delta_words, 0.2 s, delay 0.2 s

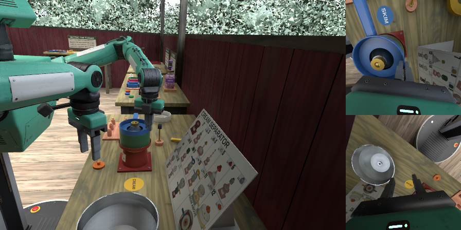R -213 316 493, 0 100 -1, -79 0 61, 48. L -79 363 769, 0 100 0, 98 0 -20, 4. Base. Camera 537, 2 37 93, 100 -6 0

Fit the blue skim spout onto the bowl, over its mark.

L down 1 away 1 tipaway 0 open 20 B500500500
